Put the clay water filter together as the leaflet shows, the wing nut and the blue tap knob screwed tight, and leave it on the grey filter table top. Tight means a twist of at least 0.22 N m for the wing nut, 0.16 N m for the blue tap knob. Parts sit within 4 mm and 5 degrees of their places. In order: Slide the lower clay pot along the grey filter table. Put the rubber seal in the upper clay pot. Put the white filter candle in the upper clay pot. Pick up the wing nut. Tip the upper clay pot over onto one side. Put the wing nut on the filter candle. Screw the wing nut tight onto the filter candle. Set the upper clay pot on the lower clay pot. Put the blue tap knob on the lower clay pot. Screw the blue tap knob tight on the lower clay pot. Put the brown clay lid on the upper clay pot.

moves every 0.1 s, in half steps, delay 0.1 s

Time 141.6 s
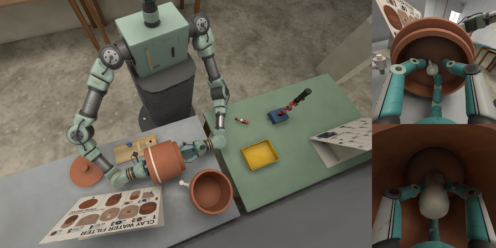C568 R477730288593500536533457416045t500470646i526516646m473516645e386690313 L498728297407499464475431568035t500527647i523486647m477498643e555714387

L508504501m493472505
L515506503m492472504
L525506506m492472504
R504498505485498494500 L526508507519498505500m493471503
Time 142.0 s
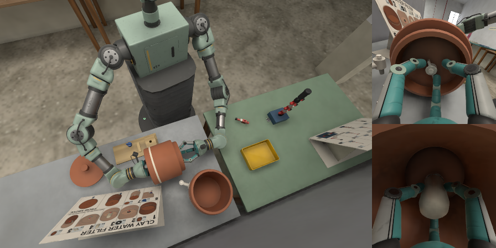C568 R477729288593500536533457416045t500470646i526516646m473516646e386690313 L499728297407498464475431568037t500527646i523486647m475493645e555714387

R502498506459498484500 L517500505552500520500m498485501
R502498506435498475500 L505496506582500533500m505510499
R502500506423500469500 L501494504599500539500m507515498
R502500506418500467500t501525489i470479481m532483483 L500496503603500541500m506515498
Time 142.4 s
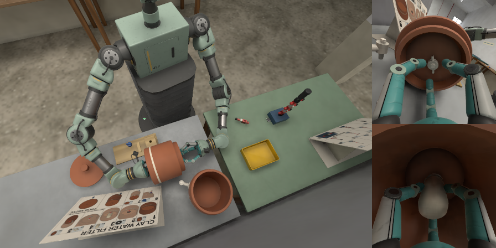C568 R477729288593500537528436428045t500470646i522518646m470512646e386691313 L502729298407499464484411544045t500527646i523486647m472474648e557714388

R502502503417500469500 L501496502603500541500m503509499
R504502502432500475500t501525489i474475481m536488483 L493500498582500533500
R504500502456498483500t501525489i476471481m536491484 L482498494550500519500
Ri477469481m536495485 L474496493
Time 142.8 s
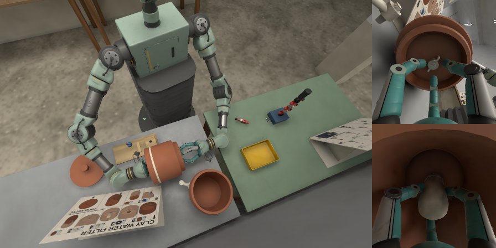C568 R477729288593501537516409462045t500470646i519522645m468507645e385693315 L502729297407499463505401490038t500527646i523486647m476486647e559713388

Ri478468481m536496485 L478496494
R504500502496500498500
Ri477467480m536496485 L496498501i499501500m501501500
Li495503500m504503500
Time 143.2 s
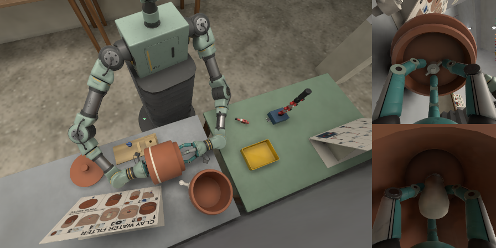C568 R477730288593500537514407466045t500470646i523520646m471510645e385693315 L498729296407500463506401485038t500527646i523486647m476486647e557713387

Ri475468480m534496486
R502498506 Li495503500m505503500
Li495503500m505503500
Li495503500m505503500
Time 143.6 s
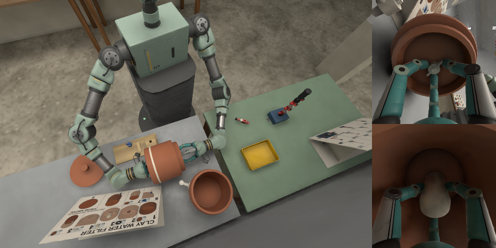C568 R477730288593500537513407466045t500470646i529517647m475514645e386694315 L498729296407500463506401485031t500528647i518489647m481489647e557713387

Li495503500m505503500
Li498501499m502501499
Ri468472479m527491487 Lt500488496i486508492m515508492
Lt500478490i475515482m526514482
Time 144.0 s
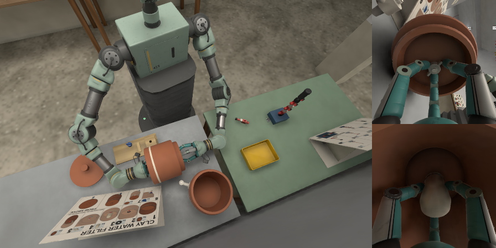C568 R477730288593500537513407466045t500470646i530516647m477515645e385694315 L498729296407500463506401485028t500528647i516491647m483491647e557713387

Lt500472486i469518475m532518476
Lt500479489m529515478
Lt500481490
R501498507527500512500 L502492503483500495500
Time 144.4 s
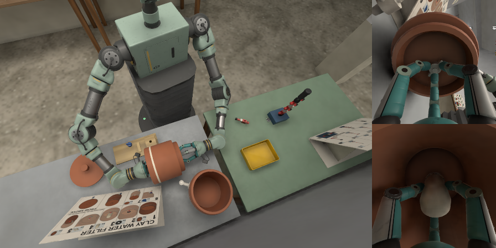C568 R477730287593500537513407466045t500470646i530516647m477515645e385694315 L498730296407500463506401485018t500520644i514492646m487494645e557713387

R501498507571500528500m526492488 L502492503458500485500i471518477
R501498507583498534500e510482484 L502492503450500481500
R501496507561498526500t501525489i465476479m523490489
Rt501525489i462479479m520487489 L502492503483500495500
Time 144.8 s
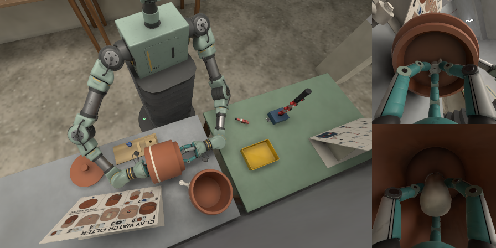C568 R477730288593500537525425438046t500470646i534510647m482519644e385692314 L498730296407500463498400505018t500520644i513491645m486494645e556714387

R501494504508500504500t501525489i461482479m518483490 L502492503494500499500
hold
Rt501525489i460483479m517482490
Rt501525489i460483479m518482489
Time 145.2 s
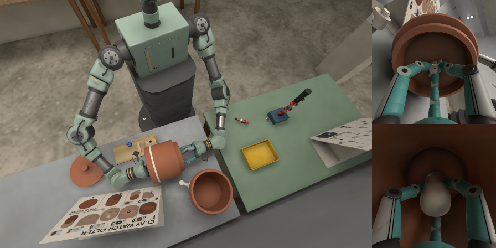C568 R477730288593500537527431433045t500470646i533511647m481519645e386691313 L498729296407500464497400509018t500520644i513491645m486494645e556713387

Rt501525489m518482489 L501494504490500497500
Rt501525489i461482479 L501494504460500485500
Rt502525489m519482489 L501494504425500472500i472520477m530513478
Rt502525489i461482479 L502494506401500461500
